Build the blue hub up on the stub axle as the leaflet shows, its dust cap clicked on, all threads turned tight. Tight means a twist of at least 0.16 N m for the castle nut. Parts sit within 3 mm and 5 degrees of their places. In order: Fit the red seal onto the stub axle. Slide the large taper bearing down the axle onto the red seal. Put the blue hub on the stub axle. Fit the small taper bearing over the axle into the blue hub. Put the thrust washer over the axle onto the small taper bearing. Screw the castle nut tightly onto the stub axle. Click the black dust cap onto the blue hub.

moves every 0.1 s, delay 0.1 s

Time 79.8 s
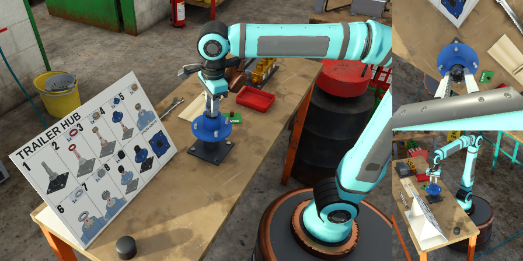C542 R510659452500600500474500597029

hold
hold
hold
R501499500
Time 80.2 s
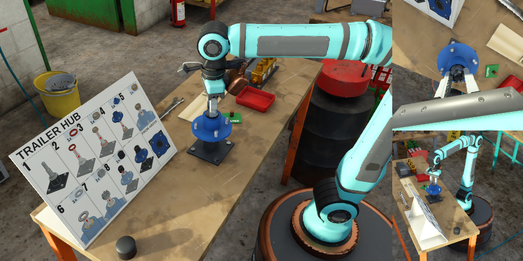C542 R510659452500600500482500598029

hold
hold
hold
R501499500500500500500
hold
hold
hold
R501499500500500500515
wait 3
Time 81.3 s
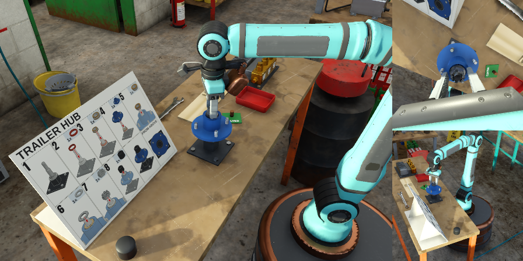C542 R510659452500600500482500598044

R502499499500497500500
R502498500500480500500
R502498501500460500500
R502498501500441500500
R502499500500430501500
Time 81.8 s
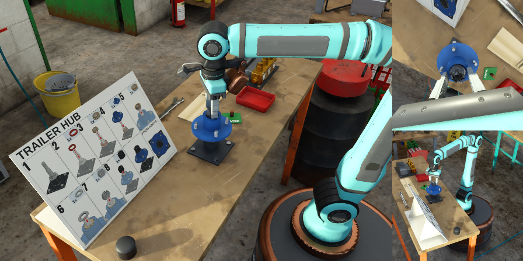C542 R510659452500600500452500588044

R502499500501426501500
R501499500501424501500
R501499500501424500500
R501499500500423500500
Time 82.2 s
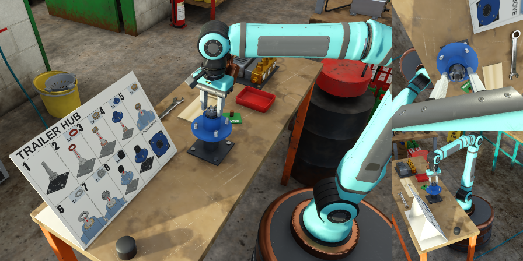C542 R510659452500600500407500536044

R501499499500423500500
R501499499500423500500
R501499499500423500500
R501499500500423500500
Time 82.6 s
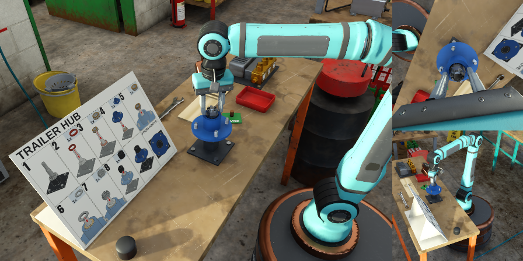C542 R510659452500600500416500446044

R501499500500423500500
R502498500500424501500
R502499500500424501500
R502499500500423501500
